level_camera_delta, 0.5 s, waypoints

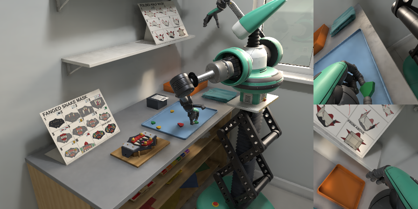R 405 257 2050, 0 100 0, -78 0 62, 96, tips 15 -12 123, 21 106 124, 4 106 125, -13 107 122, -28 104 102. L 226 802 1522, 0 100 0, -50 0 -87, 11, tips 18 -28 106, 18 -65 107, 6 -44 70, -10 -40 61, -21 -40 55. Base. Camera 827, -1 40 92, 100 2 0

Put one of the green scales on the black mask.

R500500501500500499500 L484487492500501500489t501489496i501511496m500500495r500499496l500499497 B500500500
